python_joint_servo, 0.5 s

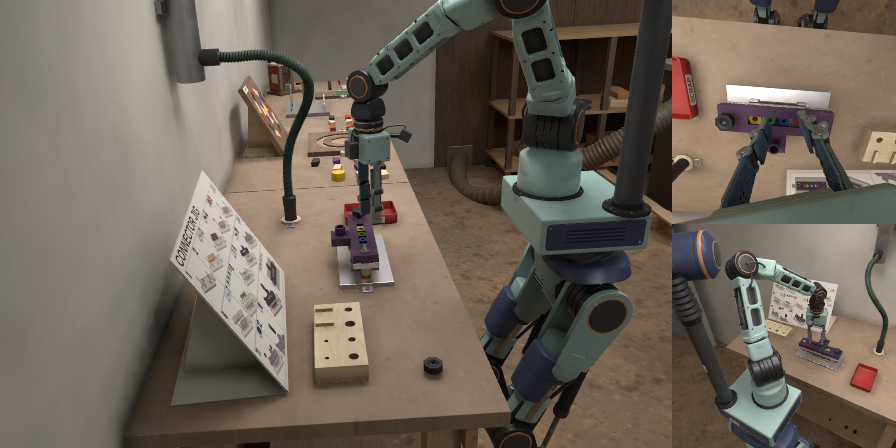R joints -56 34 -71 122 42 53 121, 424 -13 999, 1 0 -100, -34 94 0, 45. Torso joints 399. Base. Camera 515 1208 1503, -1 -92 -40, -100 3 -5
arm.servo_j([-0.971, 0.598, -1.237, 2.123, 0.727, 0.933, 2.116])
arm.gripper.move(0.045)
torso.move(0.399)
base.move(0.000, 0.000, 0.000)

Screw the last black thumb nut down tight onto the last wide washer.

arm.servo_j([-1.114, 0.481, -1.061, 2.150, 0.594, 0.835, 1.732])
